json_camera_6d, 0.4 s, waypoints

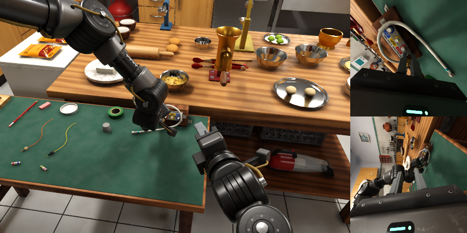R 65 41 608, -21 -43 88, 36 80 48, 30. L -62 -1 967, 9 0 100, -78 63 7, 11. Camera 683, 2 -76 -65
{"right": {"position": [0.065, 0.041, 0.608], "rotation": [0.908, -0.418, 0.013, 0.361, 0.801, 0.477], "gripper": 0.030}, "left": {"position": [-0.062, -0.001, 0.967], "rotation": [0.624, 0.780, -0.058, -0.776, 0.626, 0.074], "gripper": 0.011}}

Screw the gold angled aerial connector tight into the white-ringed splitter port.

{"right": {"position": [0.064, 0.041, 0.607], "rotation": [0.908, -0.418, 0.013, 0.362, 0.801, 0.477], "gripper": 0.030}, "left": {"position": [-0.063, 0.000, 0.967], "rotation": [0.624, 0.780, -0.058, -0.776, 0.626, 0.073], "gripper": 0.026}}
